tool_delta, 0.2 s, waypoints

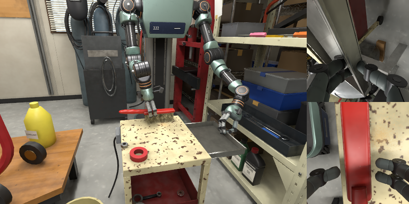R -6 372 778, 19 98 4, 21 0 -98, 52, tips 0 -35 133, 12 34 133, -12 34 133. L 352 433 708, -50 65 -57, 81 58 -6, 0, tips 0 6 144, 12 -9 146, -12 -11 147. Camera 412, 0 37 93, 100 -1 0

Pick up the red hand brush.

R500500500500500500490t500505497i500496497m500496497 L499499499501500500500t500483491i500516492m500522488
